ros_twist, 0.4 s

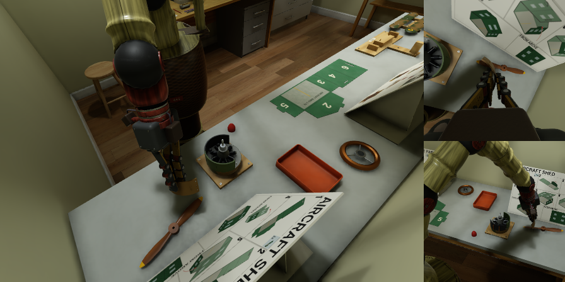R 702 -49 128, 34 -2 -94, 75 -60 29, 7. Base. Camera 965 9 567, -63 11 -77, 26 96 -7

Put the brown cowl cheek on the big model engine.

twist: {linear: {x: -0.003, y: 0.222, z: 0.013}, angular: {x: -0.32, y: 0.02, z: 1.15}}
gripper: {position: 0.000}
cmd_vel: {linear: {x: 0.000, y: 0.000}, angular: {z: 0.000}}
